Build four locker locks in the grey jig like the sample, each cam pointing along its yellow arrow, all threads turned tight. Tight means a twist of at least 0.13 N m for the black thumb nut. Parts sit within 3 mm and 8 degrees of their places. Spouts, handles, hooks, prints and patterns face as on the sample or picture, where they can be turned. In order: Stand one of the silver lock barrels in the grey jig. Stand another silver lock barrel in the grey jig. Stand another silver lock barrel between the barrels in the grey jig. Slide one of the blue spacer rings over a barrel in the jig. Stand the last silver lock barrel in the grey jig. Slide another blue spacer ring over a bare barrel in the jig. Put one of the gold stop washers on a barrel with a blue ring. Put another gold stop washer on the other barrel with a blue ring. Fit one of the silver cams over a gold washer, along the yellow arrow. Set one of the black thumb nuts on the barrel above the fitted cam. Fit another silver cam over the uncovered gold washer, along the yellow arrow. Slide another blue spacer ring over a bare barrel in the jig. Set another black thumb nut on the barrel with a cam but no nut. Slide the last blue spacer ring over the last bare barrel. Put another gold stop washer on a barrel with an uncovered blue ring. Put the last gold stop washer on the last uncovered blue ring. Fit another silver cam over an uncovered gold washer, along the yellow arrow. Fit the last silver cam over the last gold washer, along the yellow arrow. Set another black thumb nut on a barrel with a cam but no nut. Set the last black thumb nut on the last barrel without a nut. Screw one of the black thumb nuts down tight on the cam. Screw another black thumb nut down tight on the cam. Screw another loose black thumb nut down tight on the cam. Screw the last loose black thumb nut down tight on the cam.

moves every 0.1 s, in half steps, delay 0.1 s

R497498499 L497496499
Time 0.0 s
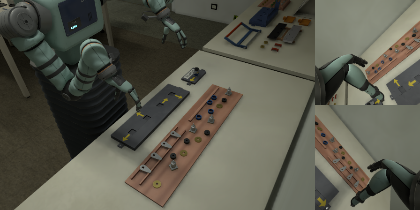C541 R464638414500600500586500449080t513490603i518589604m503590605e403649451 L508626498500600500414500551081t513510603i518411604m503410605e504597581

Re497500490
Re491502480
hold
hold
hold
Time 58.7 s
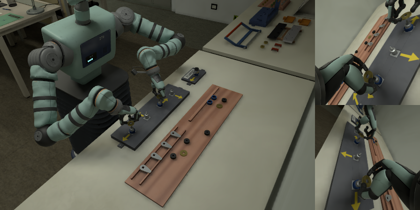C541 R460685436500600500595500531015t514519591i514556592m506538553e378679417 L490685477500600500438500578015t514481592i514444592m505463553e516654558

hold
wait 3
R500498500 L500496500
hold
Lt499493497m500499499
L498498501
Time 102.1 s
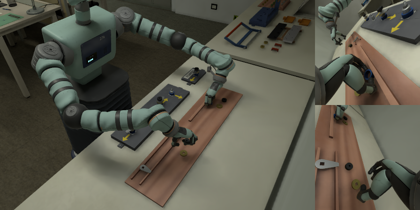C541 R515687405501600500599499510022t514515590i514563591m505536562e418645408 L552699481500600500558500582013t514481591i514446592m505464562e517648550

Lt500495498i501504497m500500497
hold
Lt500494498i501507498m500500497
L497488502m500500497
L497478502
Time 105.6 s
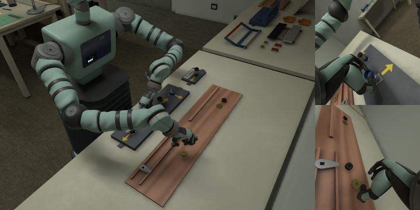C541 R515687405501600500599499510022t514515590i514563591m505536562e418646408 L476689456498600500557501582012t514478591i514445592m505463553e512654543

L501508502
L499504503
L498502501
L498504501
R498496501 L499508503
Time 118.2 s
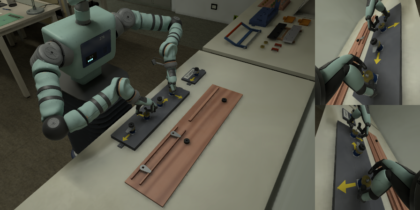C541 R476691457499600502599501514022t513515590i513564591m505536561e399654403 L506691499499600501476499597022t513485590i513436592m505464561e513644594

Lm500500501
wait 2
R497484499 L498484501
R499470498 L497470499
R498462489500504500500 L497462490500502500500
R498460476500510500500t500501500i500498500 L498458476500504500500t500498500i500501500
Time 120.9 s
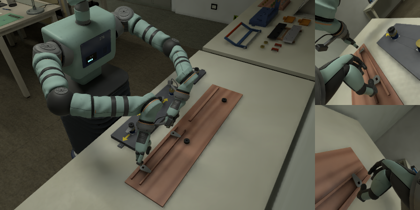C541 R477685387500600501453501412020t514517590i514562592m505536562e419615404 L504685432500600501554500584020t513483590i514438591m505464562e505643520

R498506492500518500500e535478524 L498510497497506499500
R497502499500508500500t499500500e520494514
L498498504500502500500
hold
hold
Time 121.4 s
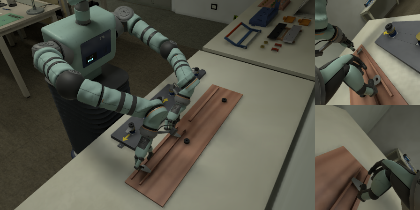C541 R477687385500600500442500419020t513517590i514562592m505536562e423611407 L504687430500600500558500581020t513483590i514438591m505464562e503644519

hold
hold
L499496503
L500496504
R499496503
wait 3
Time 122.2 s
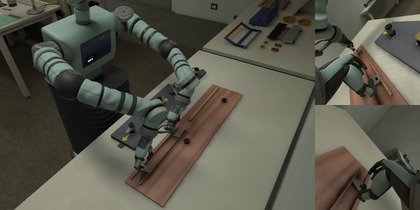C541 R477687385500600500442500418020t513517590i514562592m505536562e423611407 L505687430500600500558500581020t513483590i514438591m505464562e503644519

R498502504 L499502503
R498510504 L499510503
R499518503 L498518504
R499524503 L498524504500498500500
R499524503 L498526504
R499522503 L498522504
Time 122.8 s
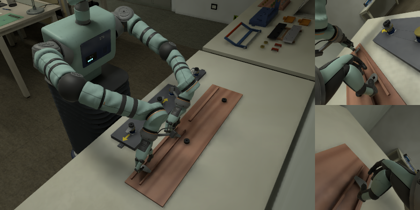C541 R477693385500600500442500418020t513517590i514562592m505536562e424615408 L505693430500600500558500582020t513483590i514438591m505464562e502647519

R498516504 L498516504
R498510504 L498510504
R499504503 L499504503
R498500501t500502500i500497500 L499502503t501498500i500503500
Rt501505500i501495500 Lt501495500i500505500
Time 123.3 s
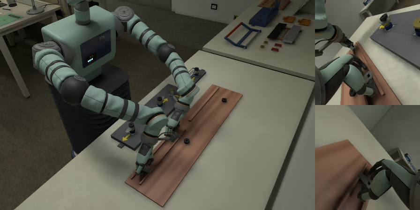C541 R477697386500600500442500418020t513517590i514562592m505536562e425617408 L505697430500600500558500582020t513483590i514438591m505464562e501648518

hold
Ri501495500 Li501505500
Ri500495500 Li500505500
Rt500502500i500495500 Lt500499500i500505500
Rt500502500i500495500 Lt500498500i500505500
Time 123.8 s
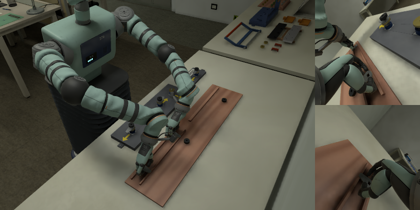C541 R477697385500600500442500418011t514522590i515555592m505536562e425617408 L505697430500600500558500582011t514478590i514445592m505464562e501648518

Rt500503500i500495500 Lt500501500i500501500
Rt500503500i500495500 Lt500498499i500503498m500500499
Rt500501500i500498499 Lt500495498i501505497m500500497
Rt501503498i501496497m500500498
R499498503t501506497i501494496m500500497 Lt500493498i501507497m500500497
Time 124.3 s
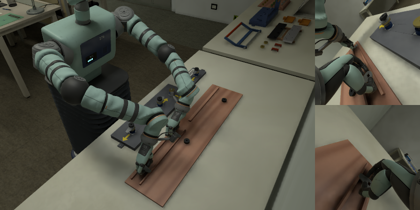C541 R477697385500600500442500418008t514523591i515552592m505536562e425617408 L505697430500600500558500582011t514478591i515445592m505464560e501648518

R499496503 L498496504m500500497
R499490503t500506497i501492496m500500497 L498490504t501494497
R499482503m500500497 L499482503m500500497
R498472504 L498472504
R498466504500496500500m500500497 L497466506
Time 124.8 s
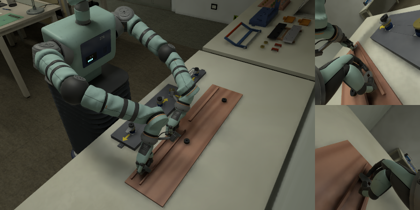C541 R477695386500600500442500418008t515524591i515552592m505536557e424615408 L505695430500600500557500582011t515478591i514445592m505464556e502647519

R498462508500488500500 L499464510m500500498
R498460517498480501500 L499462514
R497458527498470501500m500500498 L498458524
R496460537500460500500 L500458535
R497466546500450500500 L500464544500498500500t499494497m500499499
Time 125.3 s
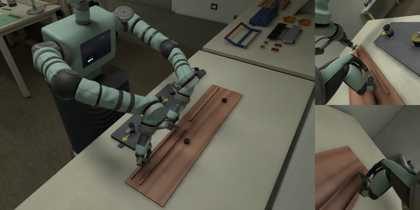C541 R477685390500600500459500409008t515524591i515552592m505536554e418607405 L505685434500600500557500582011t515478591i514445592m505464554e507645525

R498472552500440500500 L499472549
R496480556500434500500m500501499 L499480554
R497488558503430501500 L500488556
R497494558503428501500 L501494557
R495496559500426500500 L501496557501498502500
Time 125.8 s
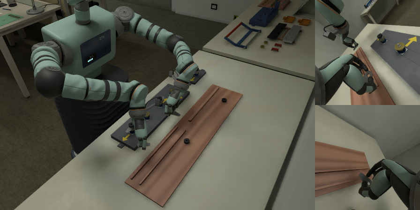C541 R476680404500600500520500402008t515524591i515552592m505537553e408605400 L505680448500600500557500583011t514478591i514445592m505463553e514646540

R496498560500426500500 L501496557
R498498559502426499500 L499498558
R497498558503426501500 L498498557500500500500
R495498559501426502500e472504491 L500498556500498500500
R495498559500428500500e478502494 L500498556
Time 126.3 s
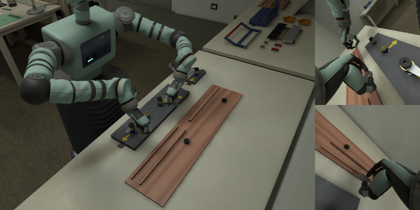C541 R475680420500600499579500439008t515524591i515552592m505537553e398607396 L505680464500600499555500583011t514478591i514445592m505463553e518647555

R497498558502428499500e481504495 L501496557
R497500558503426501500e486502496 L500496556
R497500558503426501500e497500499 L500498556503498501500
R497498558503426501500e509494504 L500498556
R497498558503426501500e517490506 L500498556
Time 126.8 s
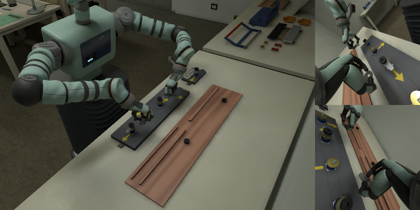C541 R474680436500600499600500505008t515524591i515552592m505537553e396607396 L505680479500600500554500584011t514478591i514445592m505463553e519647571

R497498555502428499500e527484510 L501498553500500500500
R496502553500430500500e539484515 L500502551500498500500
R499502549501436502500e539498512 L499504547
R498504545503442501500 L499504542
R497508539502452499500 L500506535
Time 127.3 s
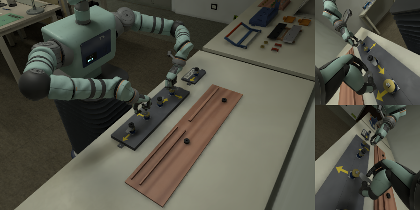C541 R474681451500600500576501565008t515524591i515552592m505537553e403605398 L505681493500600500553500585011t514478591i514445592m505463553e516645584

R496506533500460500500 L501506530
R496506528500470500500 L498506524
R497508523500480500500 L498508520500498500500
R497510511500490500500 L498510513
R496510505 L499510505
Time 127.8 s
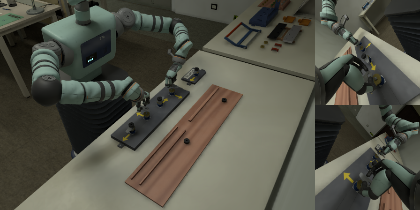C541 R473683458500600500554500584008t515524591i515552592m505537553e408612399 L506684500500600500552500585011t514478591i514445592m505463553e514645591

R498506501
Rt499506497i502492496
L497498499
hold
hold
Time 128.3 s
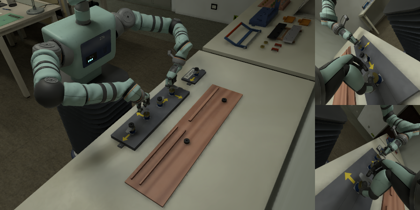C541 R473685459500600500553500585008t514524591i516552592m505537553e408612399 L506685500500600500552500585011t514478591i514445592m505463553e514646591

hold
L497496499
R497498499 L496496498
hold
hold
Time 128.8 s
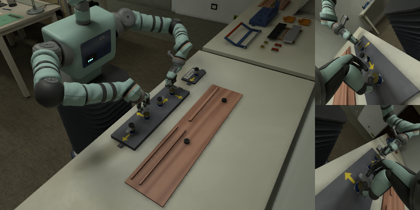C541 R473685458500600500553500585008t514524591i516552592m505537553e408612399 L506685500500600500552500585011t514478591i514445592m505463553e514646590

hold
R496498500499502498500 L498500501500502500500
R496502500499504498500 L498504501
R497504502499506498500 L498504501502504499500
R497504502499506498500 L500504500
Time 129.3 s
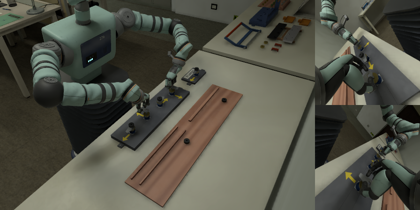C541 R473686458501600499556500583008t514524591i516552592m505537553e408612399 L506686500500600500554500584011t514478591i514445592m505463553e514646590

R497502499499504498500 L500502500502502499500
R498500501499504498500 L498500501
R498500501 L498500501
R498502501 L498502501
R497506502 L498504501
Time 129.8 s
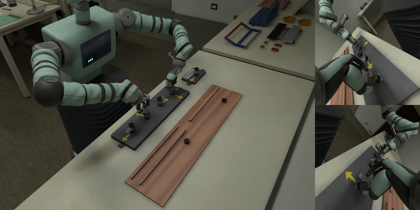C541 R473687458502600499558500581008t514524591i516552592m505537553e408612399 L506687500500600501555499584011t514478591i514445592m505463553e514647590

R497508502 L498506501
R497508499 L498508501
R497506499 L497508499
R498504501 L497506499
R498502501t501505498i500494497 L498502501t500495498i501506498
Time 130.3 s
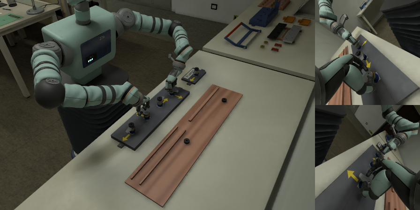C541 R473690458502600499558500582008t514524591i516552592m505537553e409613399 L506690500501600501555499584011t514478591i514445592m505463553e514649589

R498500501t500502499i500498499 Lt500498499i500502499
Rt500499500i500501500 Lt500501500i500499500
Rt499498500i500502500 Lt500502500
Rt499497500i500503500 Lt500503500i500498500
Rt499495500i499506500m500499502 Lt499505500i499494500m500501503
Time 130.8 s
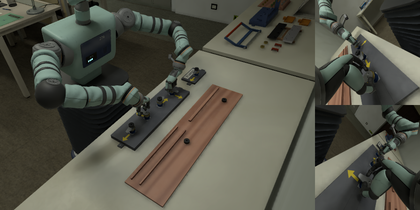C541 R473690458502600499558500582010t513522591i515554592m505537553e409614399 L506690500501600501555499584013t514479591i514444592m505463553e514649590

Rt500497500i499506500m500500505 Lt499503500m500501506
Rm500500506 Lt500502500m500501506
Rt501500500m500500505 Lm500500505
Rm500500505 Lm500500504
hold
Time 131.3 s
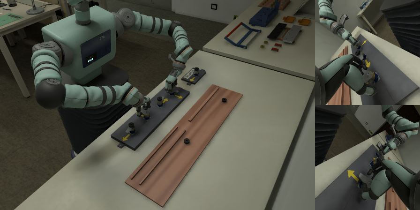C541 R473690458502600499558500582016t514519591i514560592m505537560e409614399 L506690500501600501555499584019t514483591i514439592m505464560e514649590

hold
R497484502m500500501 L498484501
R500472500e498482501 L500472500
R515468486 L520466495499498498500
R532468472500504500500t499497500i499502499 L545466490499492498500t500501500i500499500
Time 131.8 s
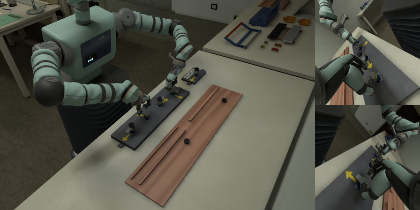C541 R475686457502600499558500581016t514519591i514560592m505537562e408611399 L508686499501600501554499584019t514483591i514439592m505464562e515646589

R549478457500506500500i499503499 L569476483500484500500
R561486446500508500500t500497500 L586486477500476500500
R567492440500510500500 L595492477500468500500
R568494442500512500500 L597496476500464500500
R568496442500514500500e535520517 L595496477499462498500
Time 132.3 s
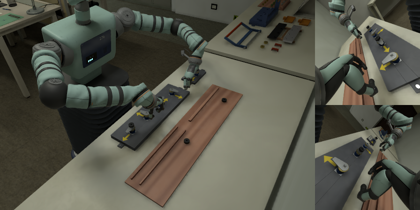C541 R492682442500600499564500576021t514516591i514562591m505537562e413616401 L532683493499600501532499595020t514484591i514438592m505464562e517644582

R569496439499514498500e540520521 L596496479499462498500
R569498439499512498500e545526525 L598498478499462498500i500500499
R568500442499512498500 L595500477499460498500
R561504446499514498500 L589502478500460496500
R553506453499514498500 L578504480500462496500
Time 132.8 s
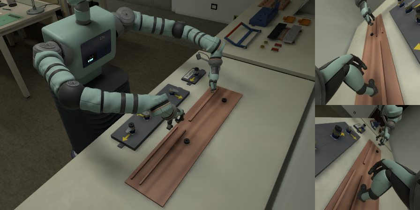C541 R511683426500600500573500568021t514516591i514563591m505537562e424622407 L559683487499600501496499600020t514484591i514438591m505464562e520643571

R540510465497512499500 L561508485499466498500
R529512474497510499500 L547514489499470498500
R518512483499508498500 L528514493499478498500
R508512493 L512512497501486497500
L502506499
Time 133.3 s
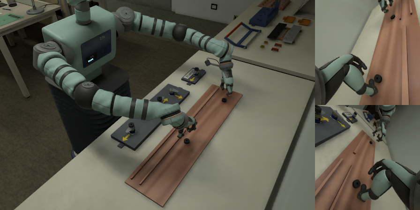C541 R519687420500600500578500562021t514516591i514563591m505537562e431628414 L571687484499600500473499596020t514484591i514438591m505464562e520643564

L497500499499498498500
R496496500
hold
L498496501
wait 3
R494496501
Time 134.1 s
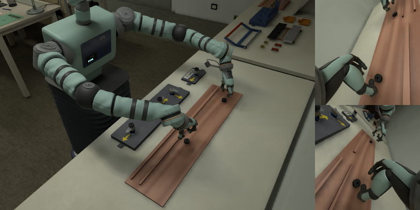C541 R519687419500600500578500562021t514516591i514563591m505537562e431628414 L571688484500600500472500596020t514484591i514438591m505464562e520643564

hold
hold
hold
R497504502 L496504500
R497514502500502500500 L496514500
R497524502 L497522499
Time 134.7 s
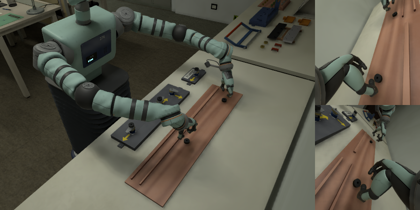C541 R519688420500600500579500562021t514516591i514563591m505537562e431629414 L571689484500600500472500596020t514484591i514438591m505464562e519644564

R498530501 L498528501
R498530501 L496530500500502500500
R497526502 L496528500
R495520503 L497520499
R497514502500502500500 L497512502
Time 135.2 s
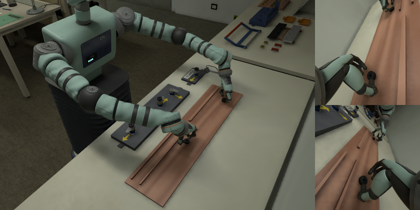C541 R519697420500600500579500561021t514516591i514563591m505537562e433634416 L571697484499600500473500596020t514484591i514438591m505464562e518648562

R497506502 L496506500
R497502502 L497502499
hold
hold
Rt500503500i500498500 L497496502t500497499i500502500
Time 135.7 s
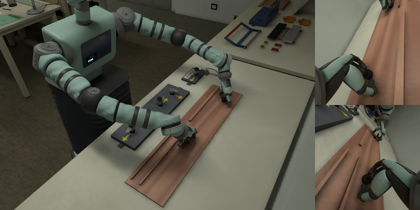C541 R519699420500600500579500561021t514516591i514563591m505537562e433636417 L571699484499600500473500596020t514484591i514438591m505464562e518649561

Rt500505500i500495500 Lt500494500i500505501
Lt500495500
Ri500495501 Li500505500
Rt500502500i500495500 Lt500498500i501506500
Ri501495500 Li501506500
Rt501502500i501495500 Lt500501499i500502499
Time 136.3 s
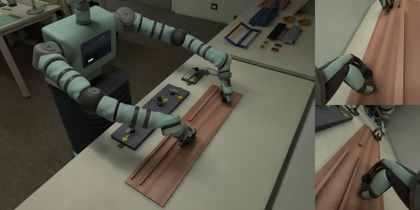C541 R519699420500600500579500561012t514521591i514556592m505537562e433636417 L571699484500600500473500596012t514479591i514444592m505464562e518649562

Rt500499500i500499500 Lt500498498i500503497m500500499
Rt500502499i500498499m500500499 Lt501495498i501504497m500500497
Rt500505498i500496497m500500497
R494494501i501495497 L497494499t501494498i501506498m500500497
R494488501t501506498i501493498m500500497 L498488501m500500497
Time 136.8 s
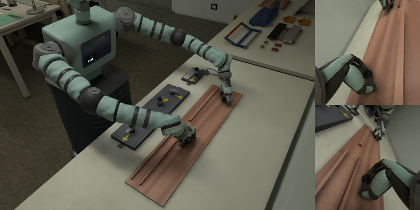C541 R519699420500600500579500561010t514522590i515554591m505537560e433635417 L571699484500600500473500596011t514478590i515446591m505464559e518649561

R497480502m500500497 L497480502i501507498
R497466502 L494464501t500497500i501505499m500500497
R493452504m500500497 L491450501t500499500i501504499
R482444513 L475442505m500499498
R469444523 L453438511m500499500
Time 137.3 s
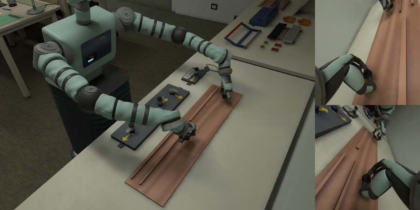C541 R519691420500600500579500561009t515523590i515553592m505537556e430629412 L570691484500600500473500596010t515477591i515445592m506464555e519645566

R453452539t500505498i501493497m500500498 L429450518
R440462551 L412466524t499498499i500505498
R431478556e457460470 L403482524t499497498m500500499e495484559
R430490559501498502500m500501499e461462477 L400494523t500496498i501506497
R430496559e467468482 L398498524m500500498
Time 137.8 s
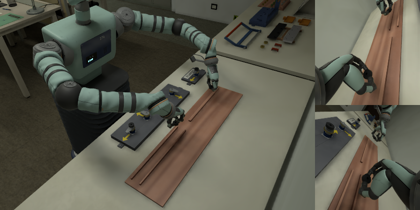C541 R504682432501600499579500561009t515523591i515553592m506537554e417616403 L548682489501600500473500596011t514477590i514445592m506463555e518640583

R429500560e469470486 L398500524501500502500t500495498i501507497
R430498559e474468492 L398498524m500499499
R432498558 L401500525
R437500555 L407500524
R445504548 L417502521
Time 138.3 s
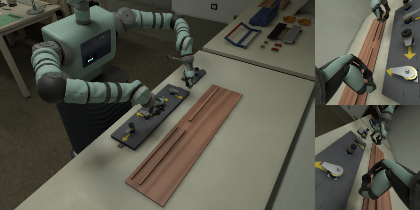C541 R486682448500600500579500561010t515523591i515553592m505538553e410607400 L522682496501600500472500596011t514477590i515446591m505462553e515638593

R456504540 L430504515
R466504529 L446506511
R478506518 L467508507
R487508510 L484508505
R494506506 L492504502t501498499i501505499
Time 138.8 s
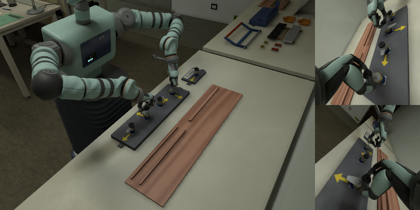C541 R477684456500600500579500561010t515523591i515553592m505538553e409607400 L507684499500600500473500596011t514477590i515446591m505462553e514640595

L496500500t500499499i500503499
Lm500501501
Lm500501502
hold
R497500499 L498500501
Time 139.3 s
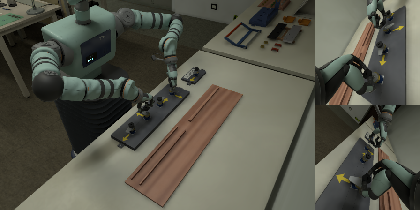C541 R476685457500600500579500561010t515523591i515553592m505538553e409607400 L507685499500600500473500596011t515477590i514445592m506463554e514640595

R497504499502500499500 L498504501498498501500
R497504499503500498500 L497504502
R497504499 L497502502497500499500
R497502499501500497500 L497502502
R498500501 L498502501
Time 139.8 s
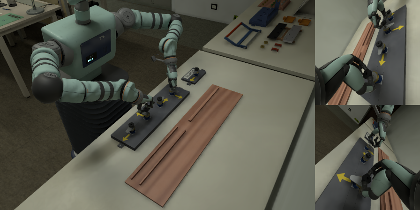C541 R476686456501600502579498561010t515523591i515553592m505538553e408609399 L507686500500600498472501596011t515477590i514445592m505463555e513642596

R498502501 L497502499
R498504501 L497502499
R498504501 L498502501
R497504502 L498502501
R496502500 L498502501
